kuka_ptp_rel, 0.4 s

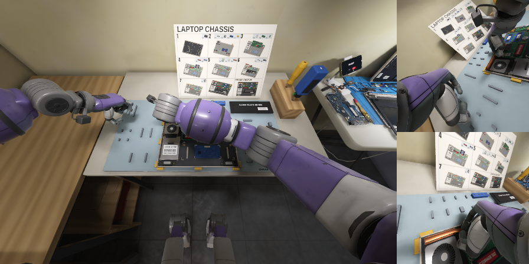R joints 73 3 -72 88 13 -104 114, 491 66 22, 2 21 -98, 72 -68 -13, 0, tips 18 36 107, 19 53 108, 7 45 63, -10 43 56. L joints 94 78 -88 112 71 -35 10, 473 290 83, 0 0 -100, -87 50 0, 11, tips 18 -28 106, 17 -66 108, 6 -44 74, -10 -40 66. Torso joints 408. Base. Head 0 60. Camera 161 0 511, 50 0 -87, 0 -100 0

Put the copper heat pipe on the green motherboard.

R: PTP_REL {A1 -0.62, A2 0.28, A3 0.19, A4 -0.12, A5 -0.17, A6 1.30, A7 0.25}
L: GRIP(12.0)
